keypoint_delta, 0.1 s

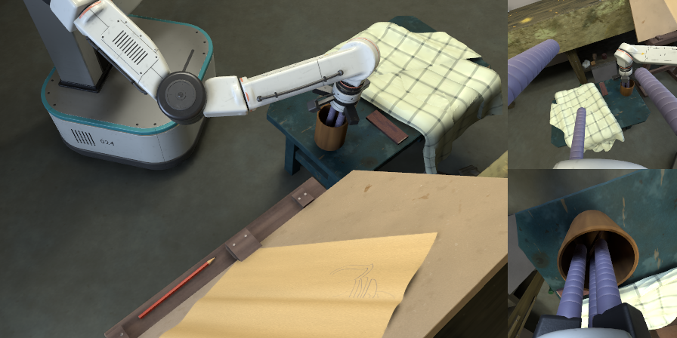R 187 1041 822, -10 99 4, -94 -10 32, 16. L 184 605 1133, 48 31 -82, -86 -2 -51, 116. Camera 1463, -2 83 55, 100 2 0

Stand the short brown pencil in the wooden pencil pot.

R499503500497499502506500499 L500500500500500500500500500
